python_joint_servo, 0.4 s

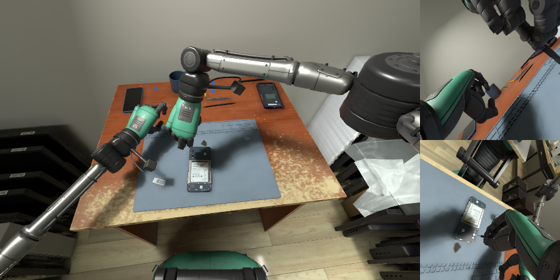R joints 93 12 -94 75 113 -81 -110, 458 62 848, 23 12 -97, -95 25 -19, 0, tips 16 36 125, 21 49 123, 4 52 123, -9 33 67, -19 34 62. L joints 9 39 -22 106 -18 -4 46, 574 161 824, 74 -24 -63, -53 37 -76, 11, tips 17 -29 106, 18 -65 108, 7 -44 74, -10 -40 66, -21 -39 60. Torso joints 217. Base. Head 0 44. Camera 148 0 1258, 60 0 -80, 0 -100 0
right.servo_j([1.623, 0.207, -1.645, 1.310, 1.976, -1.416, -1.915])
right.gripper.move(0.000)
right.move_thumb(0.016, 0.036, 0.125)
right.move_index(0.021, 0.049, 0.123)
right.move_middle(0.004, 0.052, 0.123)
right.move_ring(-0.009, 0.033, 0.067)
right.move_little(-0.019, 0.034, 0.062)
left.servo_j([0.157, 0.677, -0.390, 1.854, -0.323, -0.062, 0.799])
left.gripper.move(0.011)
left.move_thumb(0.017, -0.029, 0.106)
left.move_index(0.018, -0.065, 0.108)
left.move_middle(0.007, -0.044, 0.074)
left.move_ring(-0.010, -0.040, 0.066)
left.move_little(-0.021, -0.039, 0.060)
torso.move(0.217)
base.move(0.000, 0.000, 0.000)
head.move(0.003, 0.766)

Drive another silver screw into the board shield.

right.move_thumb(0.015, 0.041, 0.123)
right.move_index(0.021, 0.047, 0.122)
right.move_middle(0.004, 0.050, 0.122)
right.move_ring(-0.009, 0.032, 0.068)
right.move_little(-0.019, 0.033, 0.063)
left.move_thumb(0.017, -0.028, 0.106)
head.move(0.004, 0.766)
